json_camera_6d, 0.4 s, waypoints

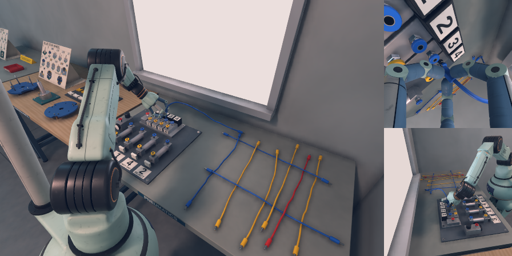R -138 -73 1088, 69 62 39, 72 -51 -46, 11, tips 0 -14 131, 12 5 132, -13 6 132. Base. Camera 693, -1 -80 -60
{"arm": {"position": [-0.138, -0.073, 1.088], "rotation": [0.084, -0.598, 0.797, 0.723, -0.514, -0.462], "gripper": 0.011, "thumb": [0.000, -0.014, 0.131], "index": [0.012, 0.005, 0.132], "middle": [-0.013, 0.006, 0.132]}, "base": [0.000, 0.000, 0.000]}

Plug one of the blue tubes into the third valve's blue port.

{"arm": {"position": [-0.138, -0.071, 1.089], "rotation": [0.083, -0.598, 0.797, 0.723, -0.515, -0.462], "gripper": 0.000, "thumb": [0.000, -0.014, 0.131], "index": [-0.001, 0.004, 0.123], "middle": [0.000, 0.003, 0.123]}, "base": [0.000, 0.000, 0.000]}
